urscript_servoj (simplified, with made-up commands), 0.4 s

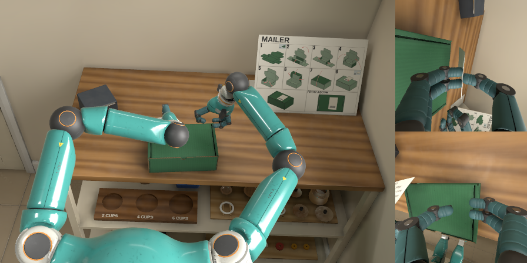R joints 115 64 -57 74 -80 89 -58, 651 -180 123, 14 32 -94, 15 -94 -30, 26, tips 0 -22 129, 12 21 131, -12 21 131. L joints 147 33 -94 96 -118 92 109, 613 -34 167, 79 20 -58, 56 14 82, 0, tips 0 9 129, 12 -4 130, -12 -4 130. Torso joints 300. Base. Camera -403 -124 1234, 67 -1 -74, 3 -100 4
right: servoj([2.0143, 1.1101, -0.9999, 1.2993, -1.3998, 1.5532, -1.0148])
right: rq_move(203)
right: set_thumb([0.000, -0.022, 0.129])
right: set_index([0.012, 0.021, 0.131])
right: set_middle([-0.012, 0.021, 0.131])
left: servoj([2.5660, 0.5753, -1.6428, 1.6806, -2.0580, 1.6109, 1.9018])
left: rq_move(255)
left: set_thumb([0.000, 0.009, 0.129])
left: set_index([0.012, -0.004, 0.130])
left: set_middle([-0.012, -0.004, 0.130])
set_torso([0.300])
set_base([0.000, 0.000, 0.0000])

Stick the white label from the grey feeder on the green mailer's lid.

right: servoj([2.0155, 1.1087, -1.0002, 1.2985, -1.4004, 1.5533, -1.0140])
right: rq_move(202)
right: set_thumb([0.000, -0.021, 0.129])
right: set_index([0.012, 0.020, 0.130])
right: set_middle([-0.012, 0.020, 0.131])
left: servoj([2.5726, 0.4519, -1.6026, 1.6013, -2.0756, 1.5761, 1.8584])
left: set_thumb([0.000, 0.006, 0.127])
left: set_index([0.012, -0.001, 0.128])
left: set_middle([-0.012, -0.001, 0.128])
set_base([0.000, 0.000, -0.0002])
